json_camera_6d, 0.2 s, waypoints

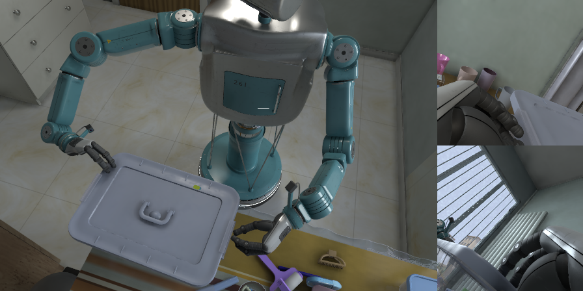R -319 65 920, 69 71 11, 40 -25 -88, 14, tips 15 31 124, 26 59 123, 4 61 123. L 49 234 820, -93 5 35, 16 -82 55, 1, tips 14 -40 124, 21 -57 126, 4 -55 125. Camera 1752, 3 -56 -83
{"right": {"position": [-0.319, 0.065, 0.920], "rotation": [0.601, -0.656, 0.457, 0.398, -0.251, -0.882], "gripper": 0.014, "thumb": [0.015, 0.031, 0.124], "index": [0.026, 0.059, 0.123], "middle": [0.004, 0.061, 0.123]}, "left": {"position": [0.049, 0.234, 0.820], "rotation": [-0.318, -0.576, -0.753, 0.165, -0.816, 0.555], "gripper": 0.001, "thumb": [0.014, -0.040, 0.124], "index": [0.021, -0.057, 0.126], "middle": [0.004, -0.055, 0.125]}}

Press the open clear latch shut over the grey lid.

{"right": {"position": [-0.319, 0.068, 0.922], "rotation": [0.596, -0.655, 0.464, 0.423, -0.234, -0.875], "gripper": 0.000, "thumb": [0.017, 0.039, 0.122], "index": [0.024, 0.056, 0.122], "middle": [0.003, 0.059, 0.122]}, "left": {"position": [0.046, 0.236, 0.819], "rotation": [-0.311, -0.583, -0.751, 0.186, -0.812, 0.553], "gripper": 0.005, "thumb": [0.017, -0.032, 0.126], "index": [0.021, -0.051, 0.124], "middle": [0.004, -0.056, 0.125]}}
